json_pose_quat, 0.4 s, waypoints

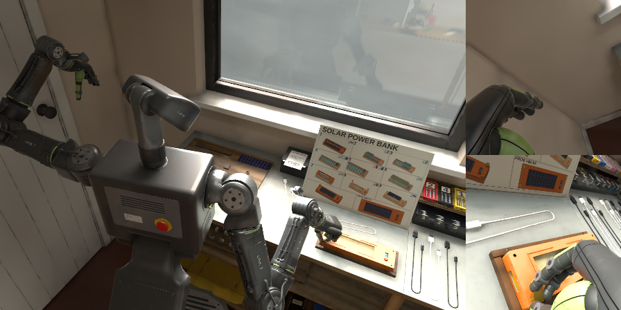R 226 -497 48, 3 -2 -100, 45 -89 3, 7, tips 14 37 124, 25 59 126, 6 58 125, -10 43 56, -22 42 51. L 399 446 395, 0 0 -100, -100 0 0, 96, tips 15 12 123, 21 -106 124, 4 -106 125, -13 -107 122, -28 -104 102. Base. Camera -596 -346 1006, 77 17 -62, 24 -97 3
{"right": {"position": [0.226, -0.497, 0.048], "rotation": [0.013, 0.972, 0.233, 0.011], "gripper": 0.007, "thumb": [0.014, 0.037, 0.124], "index": [0.025, 0.059, 0.126], "middle": [0.006, 0.058, 0.125], "ring": [-0.010, 0.043, 0.056], "little": [-0.022, 0.042, 0.051]}, "left": {"position": [0.399, 0.446, 0.395], "rotation": [0.000, 0.707, -0.707, 0.000], "gripper": 0.096, "thumb": [0.015, 0.012, 0.123], "index": [0.021, -0.106, 0.124], "middle": [0.004, -0.106, 0.125], "ring": [-0.013, -0.107, 0.122], "little": [-0.028, -0.104, 0.102]}, "base": [0.000, 0.000, 0.000]}

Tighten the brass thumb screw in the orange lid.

{"right": {"position": [0.228, -0.496, 0.048], "rotation": [0.016, 0.994, -0.107, 0.005], "gripper": 0.000, "thumb": [0.020, 0.048, 0.121], "index": [0.023, 0.050, 0.123], "middle": [0.006, 0.054, 0.124], "ring": [-0.011, 0.043, 0.055], "little": [-0.021, 0.041, 0.051]}, "left": {"position": [0.400, 0.446, 0.395]}}
